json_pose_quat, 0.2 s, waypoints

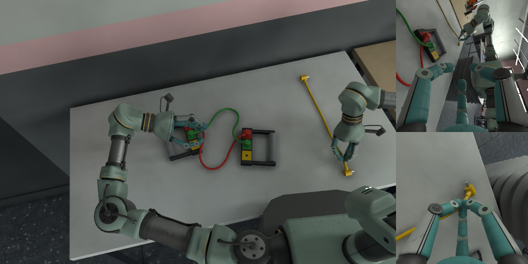R 363 -182 47, -44 -4 -90, -57 79 24, 0, tips 0 -8 147, 4 3 147, -9 7 147. L 426 309 216, -13 -95 -30, 14 -32 94, 35, tips 0 26 147, 22 -13 146, -22 -12 146. Base. Camera -56 301 1044, 50 2 -86, -8 -99 -7
{"right": {"position": [0.363, -0.182, 0.047], "rotation": [0.220, 0.322, -0.919, -0.055], "gripper": 0.000, "thumb": [0.000, -0.008, 0.147], "index": [0.004, 0.003, 0.147], "middle": [-0.009, 0.007, 0.147]}, "left": {"position": [0.426, 0.309, 0.216], "rotation": [0.585, 0.806, 0.018, -0.093], "gripper": 0.035, "thumb": [0.000, 0.026, 0.147], "index": [0.022, -0.013, 0.146], "middle": [-0.022, -0.012, 0.146]}, "base": [0.000, 0.000, 0.000]}

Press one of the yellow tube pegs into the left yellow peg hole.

{"right": {"position": [0.387, -0.128, 0.098], "rotation": [0.240, 0.274, -0.926, -0.101], "thumb": [0.000, -0.002, 0.144], "index": [-0.001, -0.001, 0.143], "middle": [-0.001, 0.001, 0.143]}, "left": {"position": [0.425, 0.256, 0.203], "rotation": [0.586, 0.805, 0.019, -0.092]}}
